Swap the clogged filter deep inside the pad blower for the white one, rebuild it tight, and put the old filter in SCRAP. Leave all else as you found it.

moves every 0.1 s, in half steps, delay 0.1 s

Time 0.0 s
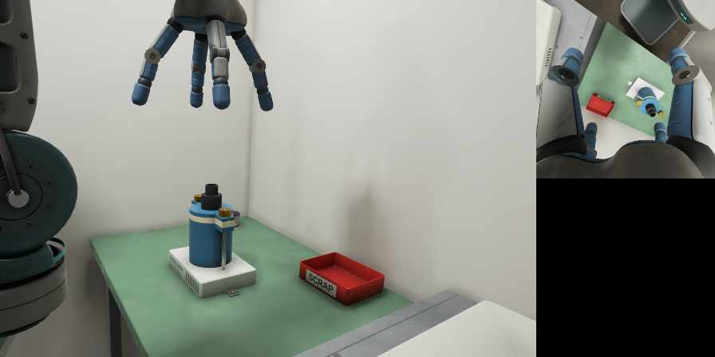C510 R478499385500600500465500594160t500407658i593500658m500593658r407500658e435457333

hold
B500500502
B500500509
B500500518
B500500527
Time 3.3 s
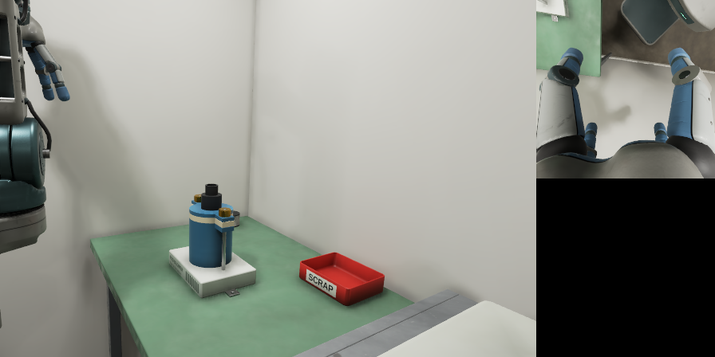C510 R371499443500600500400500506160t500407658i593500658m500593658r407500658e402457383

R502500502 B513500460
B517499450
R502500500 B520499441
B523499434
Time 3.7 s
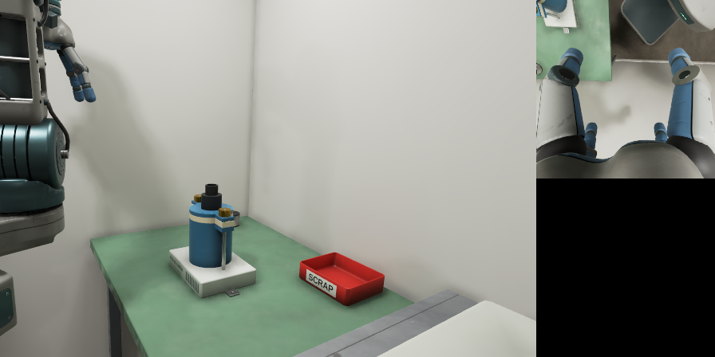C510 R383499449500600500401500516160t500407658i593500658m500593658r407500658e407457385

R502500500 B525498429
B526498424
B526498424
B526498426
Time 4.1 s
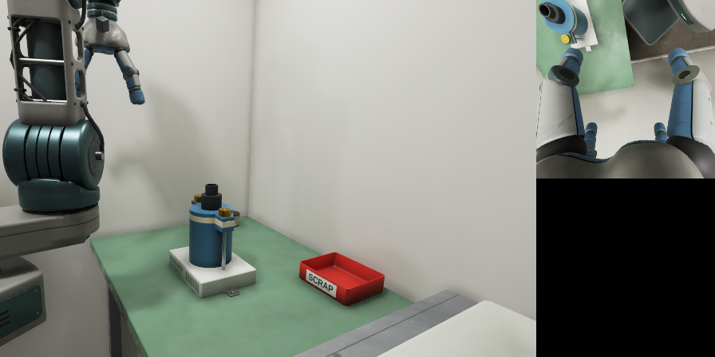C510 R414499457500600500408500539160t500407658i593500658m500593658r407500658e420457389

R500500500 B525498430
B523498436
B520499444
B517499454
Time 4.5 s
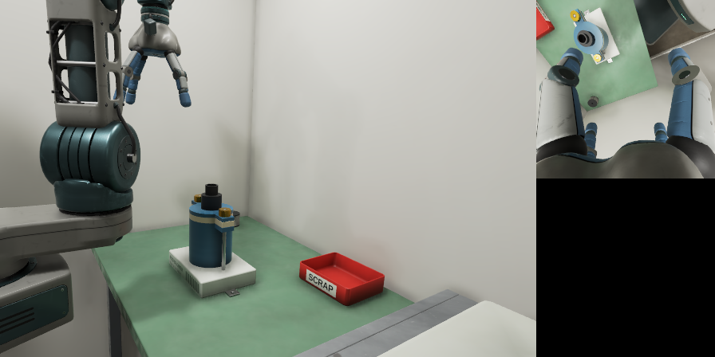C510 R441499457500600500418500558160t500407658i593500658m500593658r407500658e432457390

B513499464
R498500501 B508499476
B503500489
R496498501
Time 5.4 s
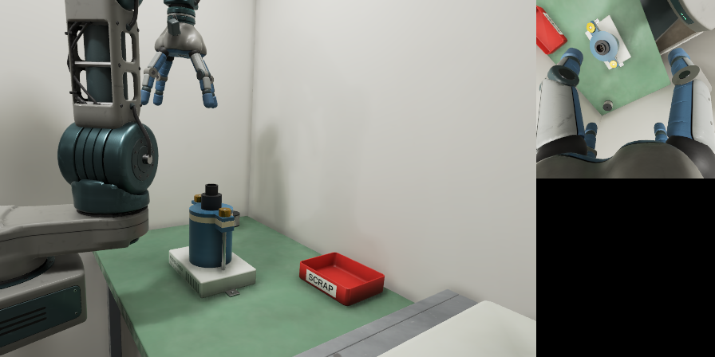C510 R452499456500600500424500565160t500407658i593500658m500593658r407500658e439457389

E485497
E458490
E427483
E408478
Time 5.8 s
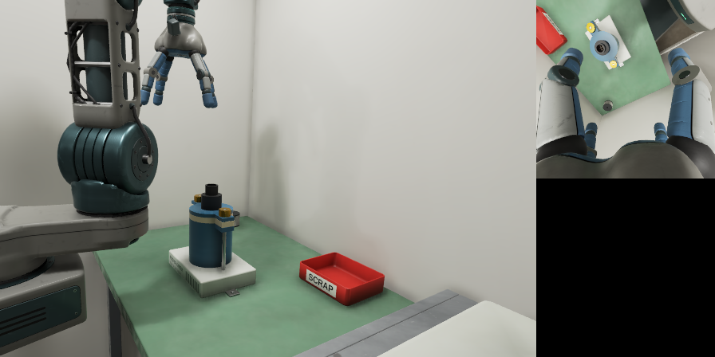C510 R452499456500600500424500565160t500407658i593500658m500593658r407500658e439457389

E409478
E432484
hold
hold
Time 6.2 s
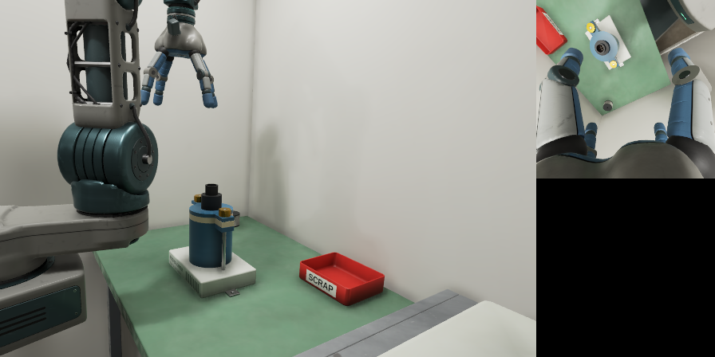C510 R452499456500600500424500565160t500407658i593500658m500593658r407500658e439457389

hold
hold
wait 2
R500500500500502500500t500501500i499500500m500499500r501500500
R503506497500512500500t500512500i488500500m500488500r512500500
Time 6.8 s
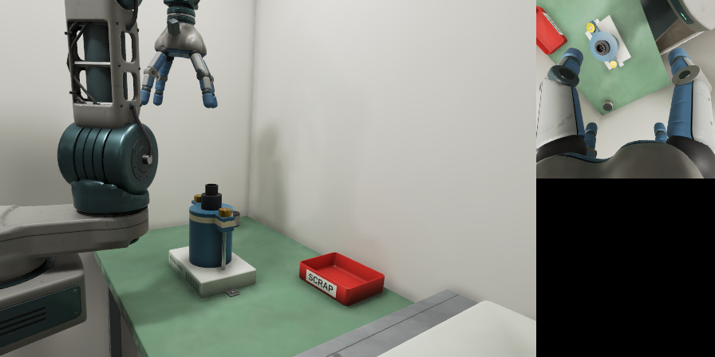C510 R452499456500600500424500565160t500407658i593500658m500593658r407500658e439457389

R507514494500530500500
R516528487500558500500t500511499i489500499m500489499r511500499
R522540483500582500500t500510499i490500499m500490499r510500499
R528548480500600500500t500511500i489500500m500489500r511500500
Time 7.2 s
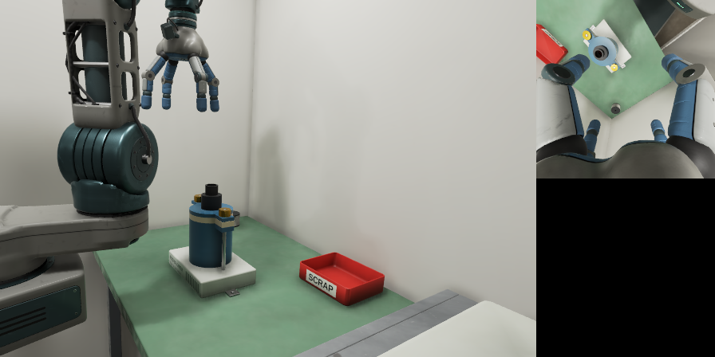C510 R453501455500600500435500576146t500418658i583500658m500583658r417500658e439457387

R529550478500610500500t500513500i488500500m500488500r512500500
R529552478500614500500t500513500i488500500m500488500r512500500
R529554478500614500500t500512500i488500500m500488500r512500500
R529554478500614500500t500512500i488500500m500488500r512500500e486502487
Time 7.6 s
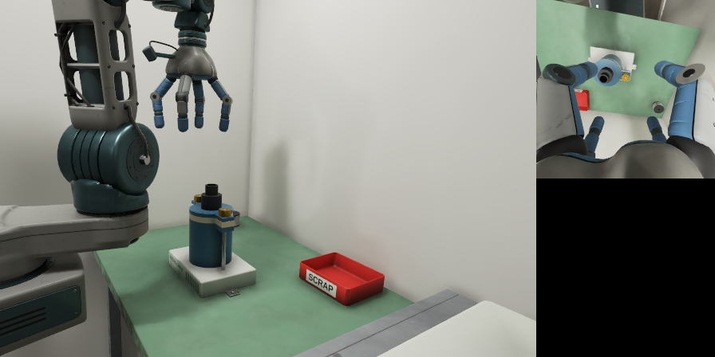C510 R459511451500600500504500600120t500432657i571500658m500571658r429500658e437458383

R532556477500614500500t500512500i488500500m500488500r512500500
R533554475500616500500t500512500i488500500m500488500r512500500
R529552478501614498500t500512500i488500500m500488500r512500500
R527548479501606498500t500511500i488500500m500488500r512500500
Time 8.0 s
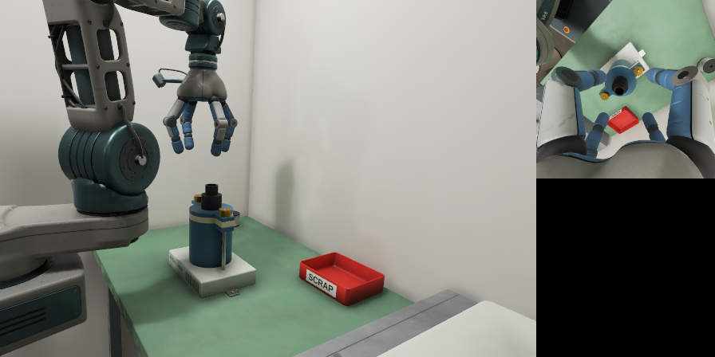C510 R466523446500600500577501564091t500447657i557500658m500557658r443500658e434458382

R524544480500596500500t500505500i489500500m500489500r511500500
R519532486500570500500t500504500i495500500m500495500r505500500
R512520492500544500500t500501500
R504508495501520498500t500505499i495500498m500495498r505500498
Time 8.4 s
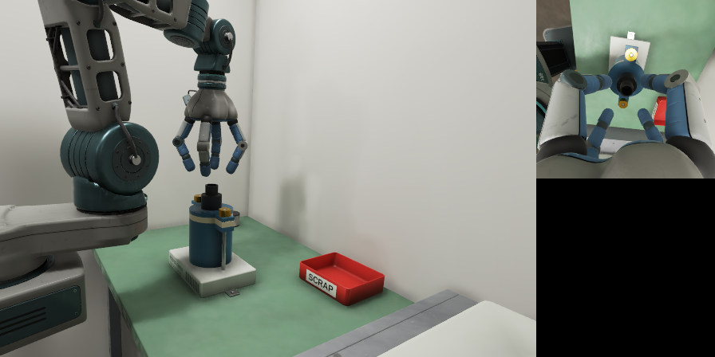C510 R472533442500600500600500490066t500458657i543500658m500543658r457500658e431458383

Rt500501500i499500500m500499500r501500500
R499500502500500500500t500503499i494500499m500494499r506500499
Rt500498501i500500501m500500501r500500501
hold
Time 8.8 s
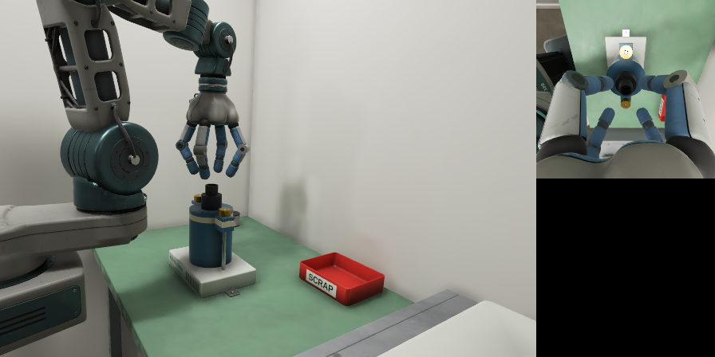C510 R472535441500600500598500481060t500461657i540500657m500540657r460500657e431458383

R500502500
R500514500
R500530500
R500552500
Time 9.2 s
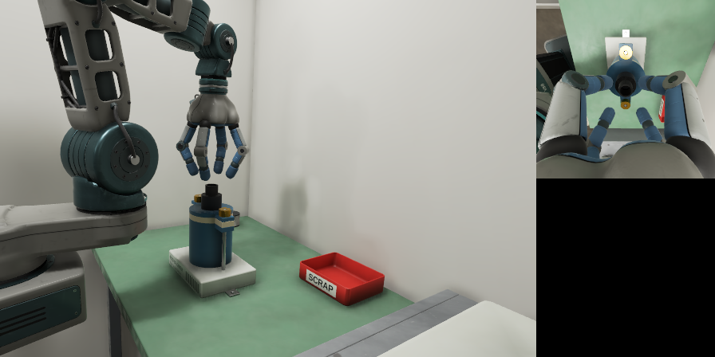C510 R472535441500600500598500481062t500459658i540500658m500540658r460500658e431458384

R500568500
R500560500
R500538500t500507500i493500500m500493500r507500500
R498518499t500513500i487500500m500487500r513500500
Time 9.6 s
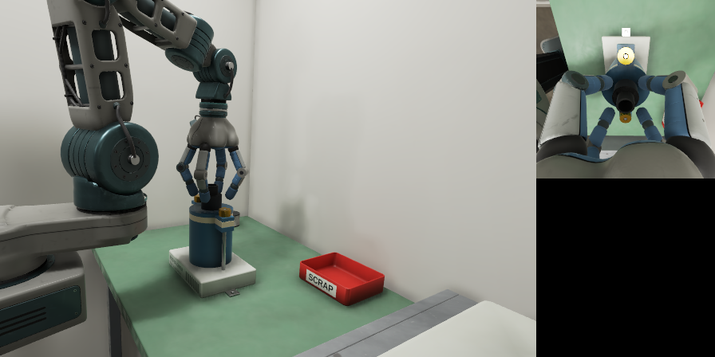C510 R472548441500600499598500481062t500459658i540500658m500540658r460500658e433457387

R500510500t500513500i487500500m500487500r513500500
Rt500506498i491500497m500491497r509500497
Rt500519490i471500485m500471485r528500485
Rt500532480i454500467m500454467r546500467
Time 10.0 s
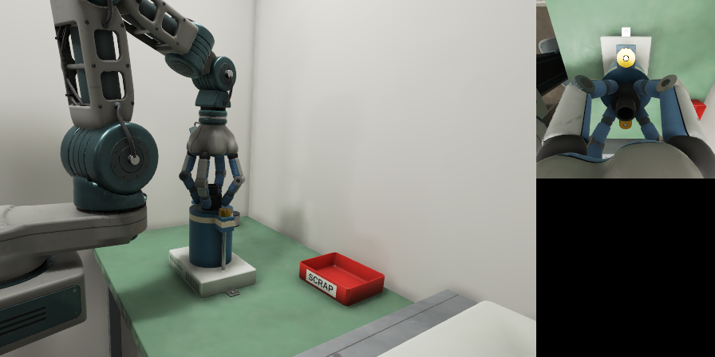C510 R472551441500600500598500481042t500470658i530500658m500531658r470500658e434457388

Rt500538475i447500457m500447457r553500457
Rt500538474i446500454m500446454r553500454
Rm500446453r553500454
R500496500
R500484500i446500453
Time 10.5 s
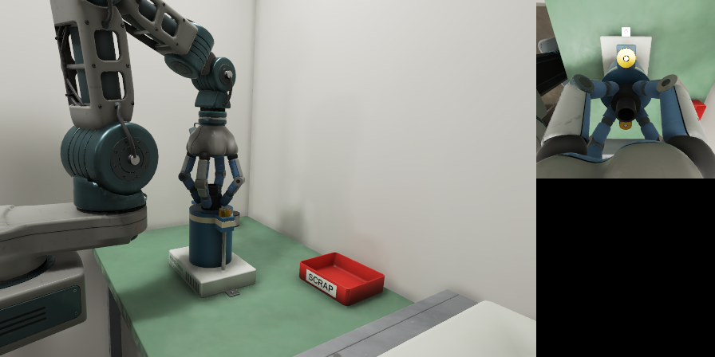C510 R472551441500600500598500481037t500472656i528500656m500529657r472500656e433457388

R500468500
R497454503500502500500e496502483
R491454511500506500500
R472468534500518500500
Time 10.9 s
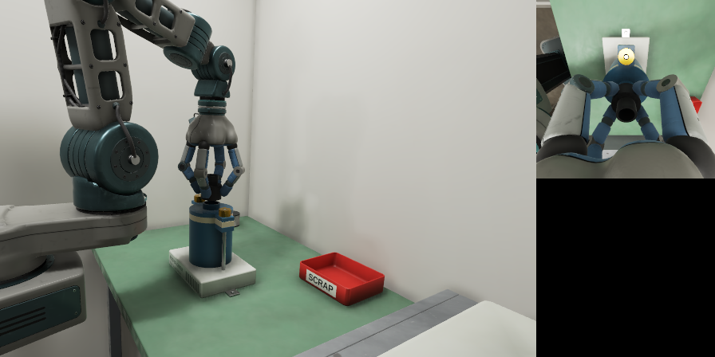C510 R472545442500600500598500481037t500473655i528500656m500529657r472500656e433458386

R450480557500532500500
R428496578500544500500
R419512587500550500500
R418536589500548500500
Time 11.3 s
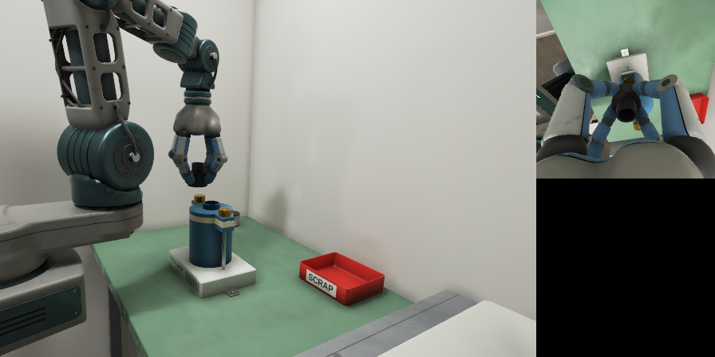C510 R462541452500600500592500460037t500473655i528500656m500529657r472500656e430458390

R425560583500546500500
R439584567502538501500
R451602553502530501500
R465616537502522501500
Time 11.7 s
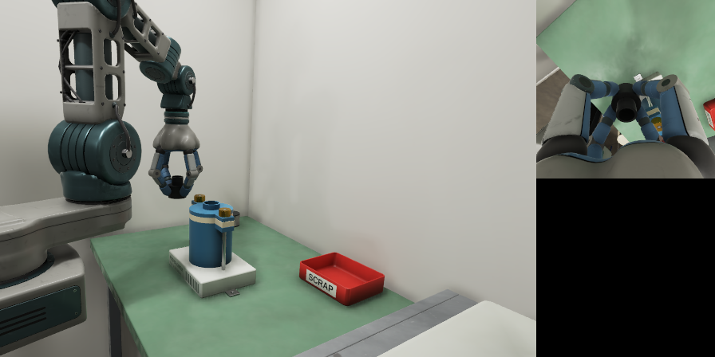C510 R445555471500600499572499431037t500473655i528500656m500529657r472500656e427457407

R476622525502516501500
R487620514502508501500
R495610507503504499500t500537476m500445452r553500454
R499580502
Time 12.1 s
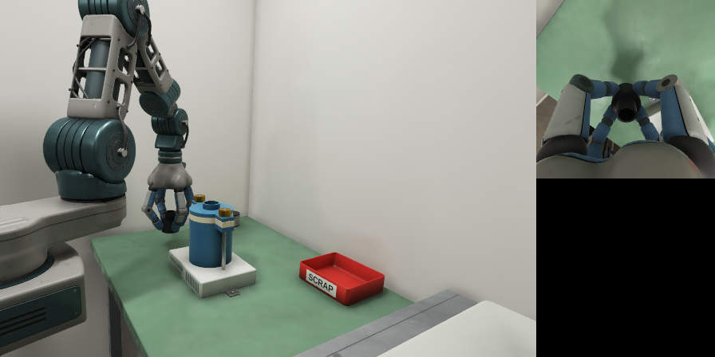C510 R440580476500600499565499424037t500473655i528500656m500529657r472500656e428460428

R501548498t500529484i455500468m500454468r544500469
R502524496t500511495i482500492m500482492r517500492
R502512496502500501500t500499500i501500500m500501500r499500500
Rt500497500i503500500m500503500r497500500
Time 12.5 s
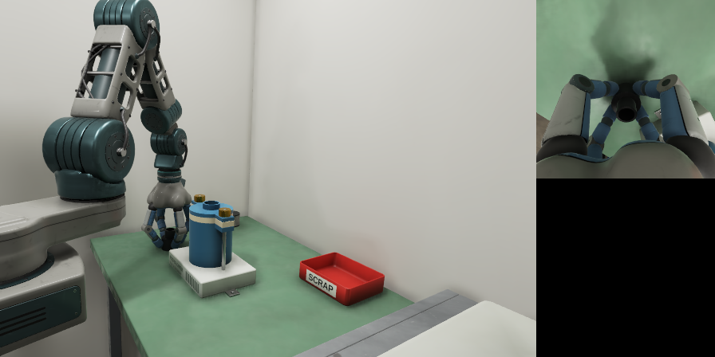C510 R440590476500600500565499424039t500472656i529500657m500530657r471500656e430464438

Rt500496500i505500500m500505500r496500500
Rt500490501i510500500m500510500r490500500
R502500501t500490501i510500500m500509500r490500500
Rt500493501i506500500m500506500r493500500
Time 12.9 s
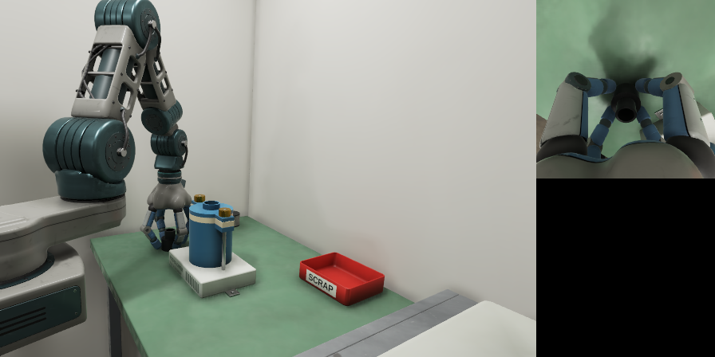C510 R440590476500600500565500424054t500464656i536500657m500537657r464500657e431464438

R500496500r497500501
R500484500
R500468500
R500442500
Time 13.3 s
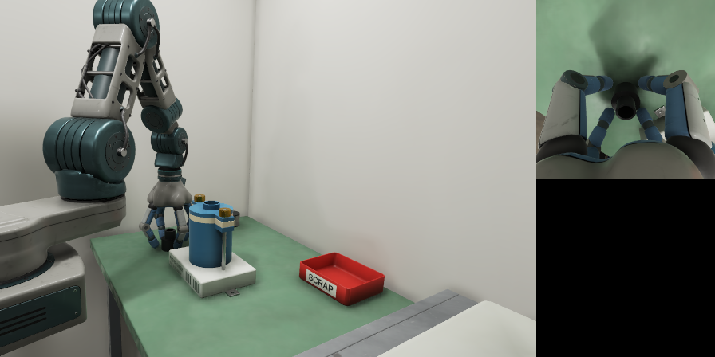C510 R440588476500600500565500424062t500460657i540500657m500541657r459500657e430463437

R500418500t500505501i495500501m500495501r506500500e490476433
R503398497500504500500t500511501i489500501m500489501r512500500
R511386489500508500500t500508500i492500500m500492500r508500500
R521382481497518501500t500504498i494500498m500494498r507500498
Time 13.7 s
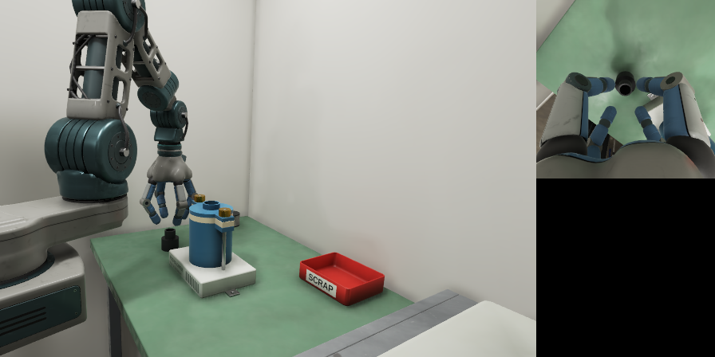C510 R441570475500600501563500423049t500466658i534500658m500534658r466500658e428459424

R536386467497530501500t500503500i496500500m500496500r503500500
R554404451497546501500t500504500i495500499m500495499r505500499
R569426436500558500500t500507499i492500498m500491498r508500498
R576454430498564499500t500501500i501500500m500501500r499500500
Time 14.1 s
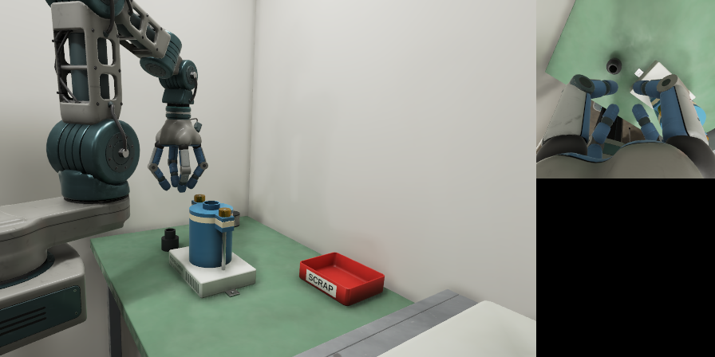C510 R449548467500600501542500409038t500471657i528500657m500529657r472500657e425457406

R572482433497562501500i502500501m500502501r498500501
R552514450497546501500
R530534470498528499500m500501501
R512540488498512499500
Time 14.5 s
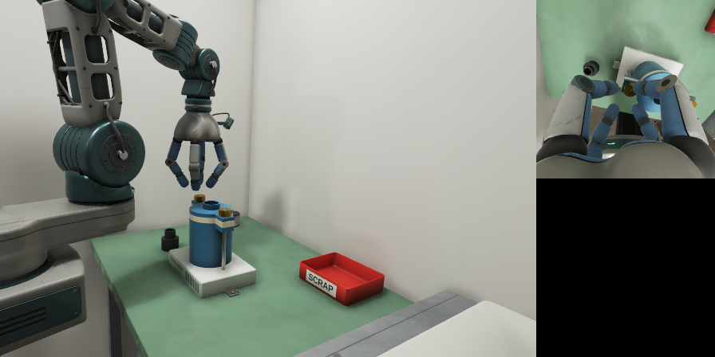C510 R462546455500600500505500400038t500472657i529500657m500529657r471500657e424457399

R505536498
R502522501
R500508500
hold
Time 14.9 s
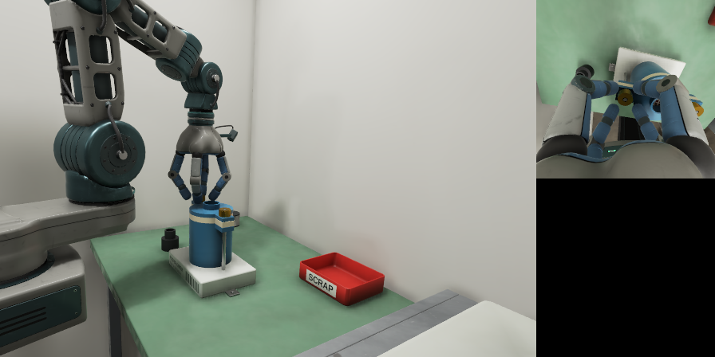C510 R464552455500600500502500400038t500472657i529500657m500529658r471500657e426457401

hold
Rt500506500i494500500m500494500r506500500
Rt500511500i488500500m500488500r512500500
Rt500508500i491500500m500491500r509500500
Rt500508496i487500494m500487494r513500494
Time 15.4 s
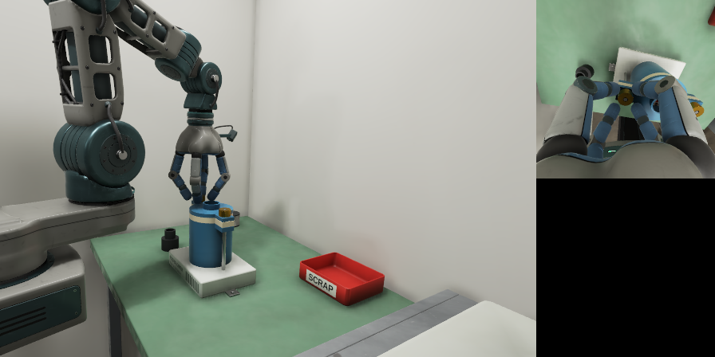C510 R463552455500600500502500400033t500474657i527500657m500527658r473500658e426457401

Rt500518489i473500483m500473483r527500483
Rt500528482i460500470m500460469r540500470
R500498500500498500500t500529481i459500468m500459467r541500468
R500498500500478500500t500528482e508500491
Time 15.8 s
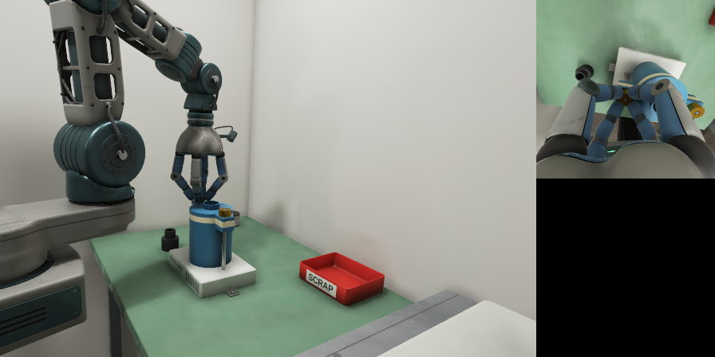C510 R463552455500600499502499400017t500482655i518500656m500518656r482500656e426457401

R500498500500452500500m500460468
R500498500502422501500t500527482
R500498500502400501500
R500498500500388500500
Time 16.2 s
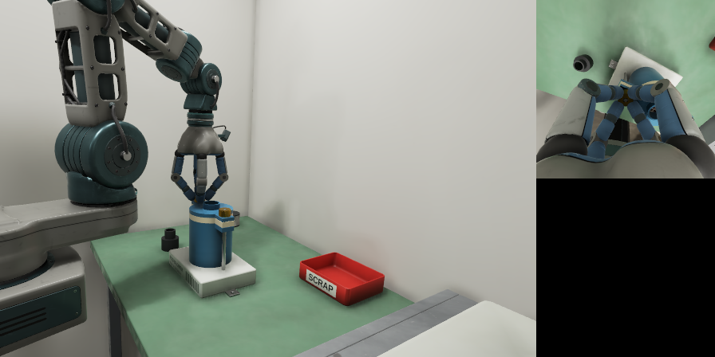C510 R463552455500600499525499403016t500482655i518500656m500517656r483500656e428457399

R500498500500386500500
R500498500500386500500
R500498500500386500500
R500498500500388500500
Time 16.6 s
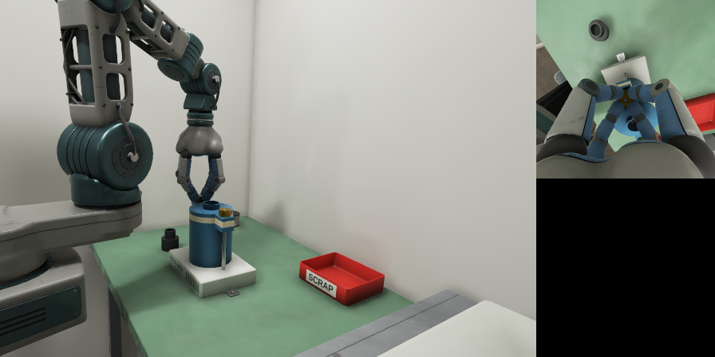C510 R464552455500600500592500461016t500482655i518500656m500517656r483500656e432457397

R500498500499388502500
R500498500499386502500
R500498500499386502500
R500498500500386500500
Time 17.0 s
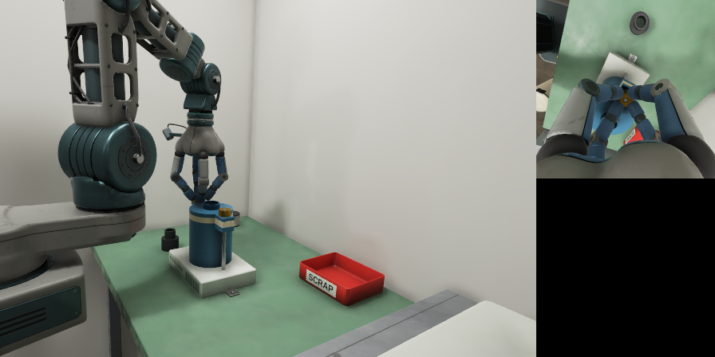C510 R464552455500600500591500541016t500482655i518500656m500517656r483500656e436457395

R500498500500386500500
R498498499500386500500
R500498500499386502500
R500498500499386502500
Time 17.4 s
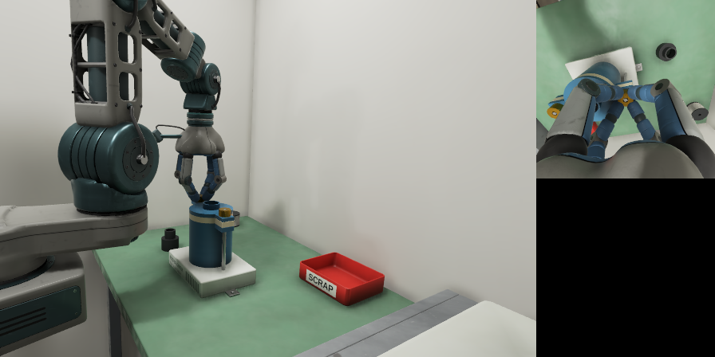C510 R464552455500600500531500595016t500482655i518500656m500517656r483500656e439457394

R498498499500386500500
R498498499500386500500
R500498500500386500500
R500498500500386500500
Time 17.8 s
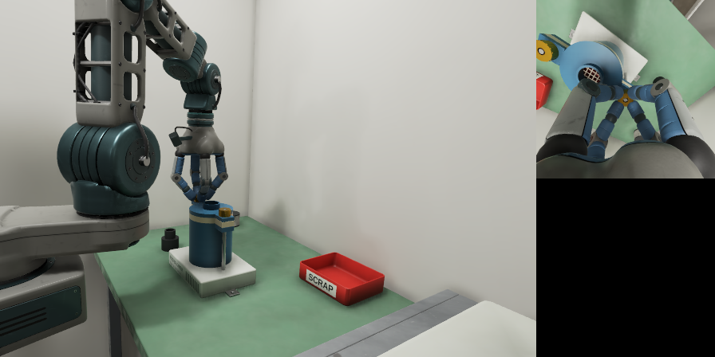C510 R463552455500600500451500587016t500482655i518500656m500517656r483500656e442457393

R501496498500388500500
R501498498500388500500
R500498500500386500500
R500496500501386498500
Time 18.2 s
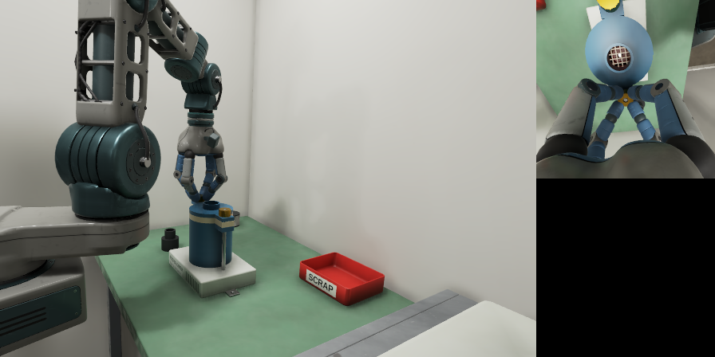C510 R463552455500600500403500523016t500482655i518500656m500517656r483500656e444457392

R500498500501390498500
R500498500500410500500
R500498500500434500500
R500498500500464500500
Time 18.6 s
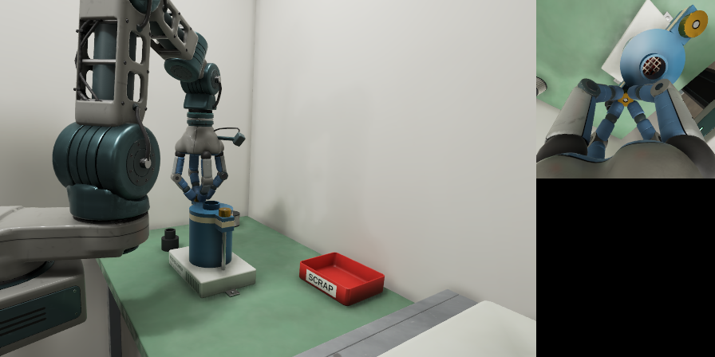C510 R463552455500600500414500449016t500482655i518500656m500517656r483500656e445458392

hold
R500498500500498500500
hold
Rt500521488i468499478m500468478r532499478
Rt500507497i488500494m500488494r512500494
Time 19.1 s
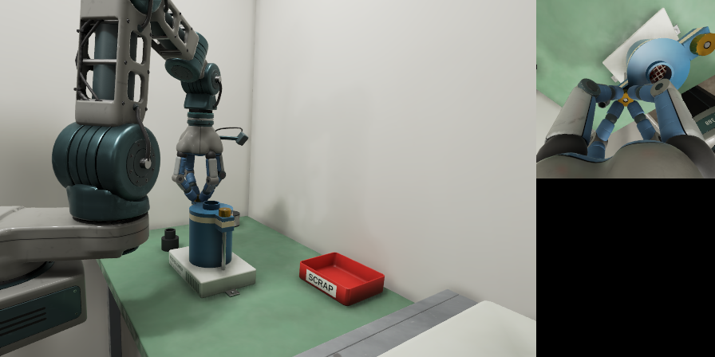C510 R463552455500600500423500436016t500482655i518500656m500517656r483500656e445458392

R500496500500506500500t500499500i501500500m500501500r499500500
R500498500500526500500t500497500i503500500m500503500r497500500
R500498500501550498500t500495500i505500500m500505500r495500500
R501500498501582498500t500492500i507500500m500508500r492500500
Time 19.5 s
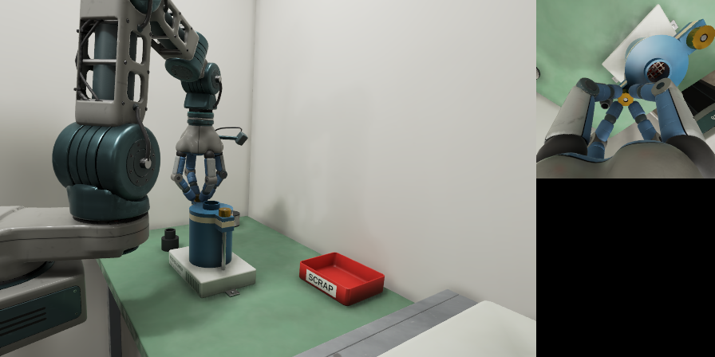C510 R463552455500600500416500446022t500479656i521500656m500521656r480500656e445458392

R501500498500606500500t500492501i508500501m500509501r491500501
R500500500499618502500t500495501i505500501m500506501r494500501e501500503
R499500502500622500500
R500500500500622500500t500500501
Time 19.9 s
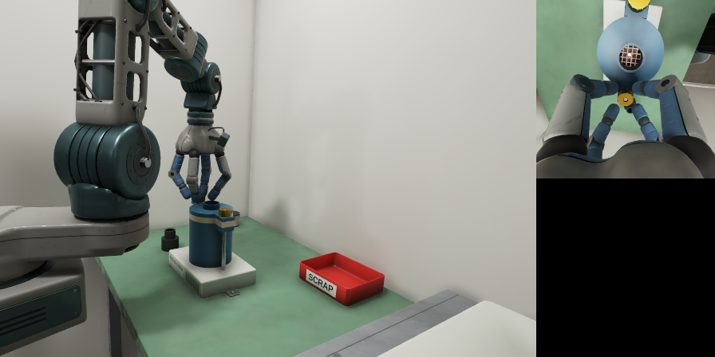C510 R463552455500600500402500520038t500471657i528500657m500529657r471500657e444457392

R500500500500622500500
R500500500500622500500
R501500498500622500500
R500500500500620500500
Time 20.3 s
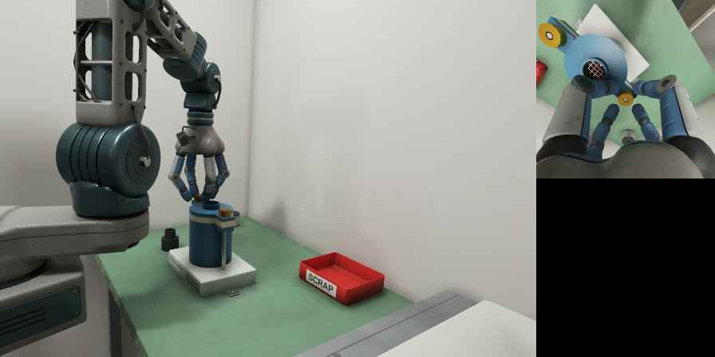C510 R464552455500600500454500589039t500471657i528500657m500529657r471500657e443457392

R500500500500620500500
R500500500500622500500
R500500500500622500500
R500500500500622500500
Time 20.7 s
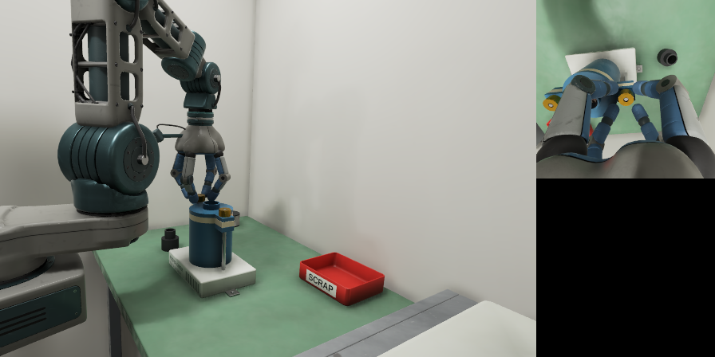C510 R464552455500600500539500592038t500471657i528500657m500529657r471500657e440457393

R499500502500620500500e489500504
R500500500500620500500
R501500498500622500500
R498500499500622500500
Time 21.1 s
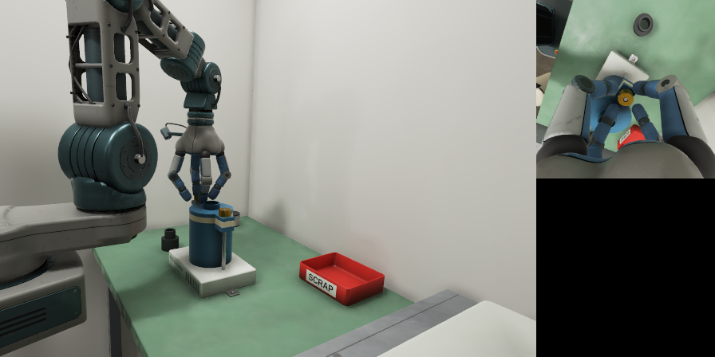C510 R464552455500600500596500528038t500471657i528500657m500529657r471500657e437457395

R497500501500620500500
R500500500500620500500
R500500500500622500500t500506500i495500500m500495500r505500500
R500498500501622498500t500512500i489500500m500489500r511500500
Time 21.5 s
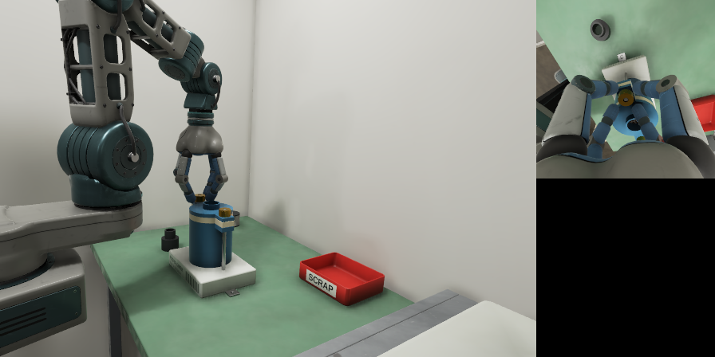C510 R463552455500600500582500443038t500471658i528500657m500529657r471500657e432457397

R500498500501618498500m500489500r511500500e481500509
R500500500500596500500t500503498i495500498m500495498r505500498
R501500498500566500500t500506496i490500495m500490495r509500495
R501502498500514500500t500510494i484500491m500484491r515500492
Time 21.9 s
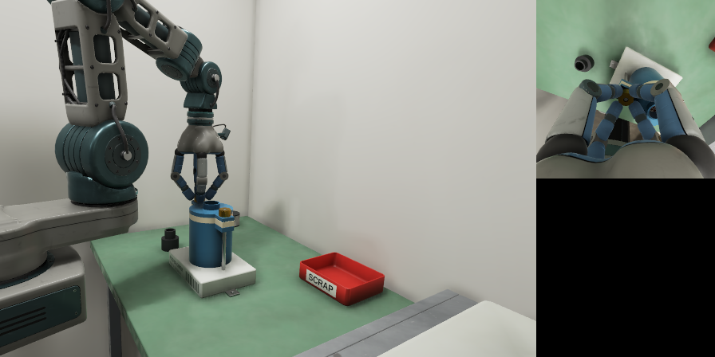C510 R463552455500600500520500402022t500480657i521500657m500521657r480500657e428457399

R500500500500462500500t500511495i483500492m500484492
R500498500500418500500t500509496i486500493m500487493r512500494
R500498500500392500500t500510495i485500492m500485492r513500493
R500498500500380500500r514500493
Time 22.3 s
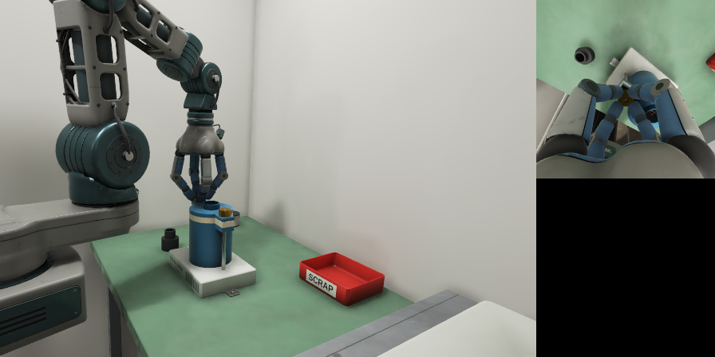C510 R463552455500600500552500414019t500481656i519500656m500519656r481500656e429457399

R500498500500378500500
R500498500500378500500t500509496m500485493
R500498500500378500500
R500498500500378500500
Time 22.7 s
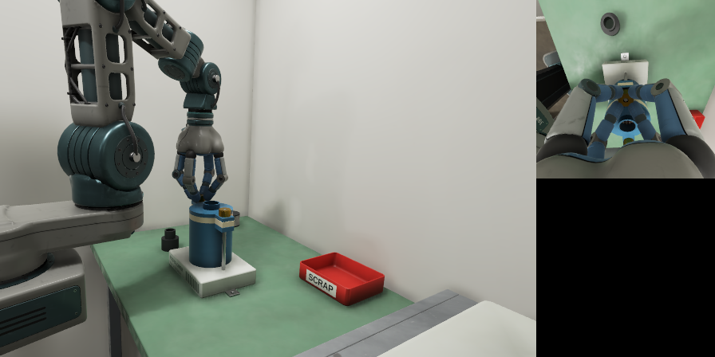C510 R463552455500600500597500475019t500481656i519500656m500519656r481500656e433457396

R500498500500380500500
R500498500500380500500
R500498500499378502500
R500498500499378502500
